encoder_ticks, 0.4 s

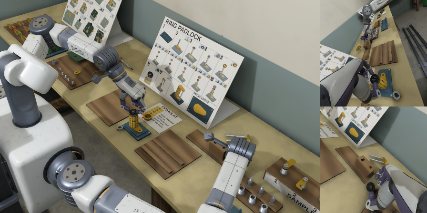R joints 100 78 -96 101 99 -56 5, 544 -364 17, -6 15 -99, 94 34 0, 25, tips 16 19 106, 16 74 107, 7 44 75, -10 40 66, -21 39 60. L joints 110 40 -95 122 98 -49 20, 422 1 79, -4 -8 -100, -42 90 -6, 14, tips 17 -26 107, 18 -66 108, 6 -44 65, -10 -42 57, -21 -41 53. Torso joints 514. Base. Camera -173 -817 952, 51 57 -64, 76 -65 1
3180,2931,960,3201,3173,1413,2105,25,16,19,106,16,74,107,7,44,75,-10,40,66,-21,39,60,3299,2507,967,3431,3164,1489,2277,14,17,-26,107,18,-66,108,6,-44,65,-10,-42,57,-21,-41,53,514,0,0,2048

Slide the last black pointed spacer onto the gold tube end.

3180,2931,960,3200,3173,1413,2104,25,16,19,106,16,74,107,7,44,74,-10,40,66,-21,39,60,3289,2502,966,3418,3184,1482,2273,9,18,-29,106,19,-61,106,6,-44,65,-10,-42,58,-21,-40,53,514,0,0,2048
